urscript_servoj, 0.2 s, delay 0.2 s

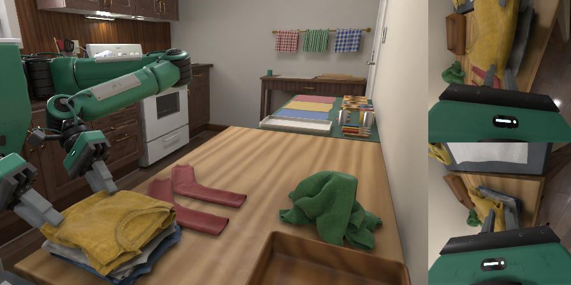R joints 84 37 -95 139 -148 86 10, 491 -66 65, 72 20 -67, -68 0 -73, 23. L joints 95 34 -106 138 34 -81 19, 493 60 63, 71 -20 -67, -69 -1 -73, 22. Torso joints 498. Base. Camera 928 -337 352, -41 86 -32, 90 43 -1
servoj([1.4707, 0.6415, -1.6625, 2.4263, -2.5812, 1.5053, 0.1830]) # right
rq_move(202) # right
servoj([1.6617, 0.5916, -1.8512, 2.4117, 0.5966, -1.4144, 0.3327]) # left
rq_move(205) # left
set_torso([0.498])
set_base([0.000, 0.000, 0.0000])

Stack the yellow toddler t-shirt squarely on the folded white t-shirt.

servoj([1.4761, 0.6395, -1.6328, 2.4425, -2.4887, 1.5158, 0.1902]) # right
rq_move(195) # right
servoj([1.6694, 0.5946, -1.8237, 2.4279, 0.6845, -1.4123, 0.3316]) # left
rq_move(198) # left
set_base([0.000, 0.000, -0.0001])
